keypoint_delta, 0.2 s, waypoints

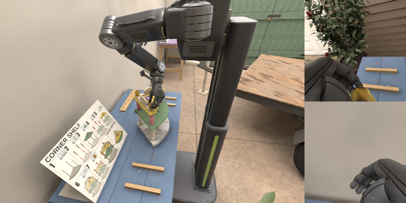R -85 258 1167, -25 85 -47, -89 0 46, 30, tips 13 18 104, 17 61 105, 3 60 105, -10 61 102, -24 62 92. L -23 447 637, -38 91 -17, -41 0 91, 19, tips 16 -22 105, 20 -54 105, 4 -54 105, -9 -36 47, -18 -35 42. Base. Camera 729, -2 55 83, 100 4 0

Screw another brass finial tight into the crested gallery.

R500500500505500499497500503t500500500i500500500m500499500r500499500l500500500 L501500500504499491493499514t501501500i499499500m501499500r500500500l501501501 B500500500
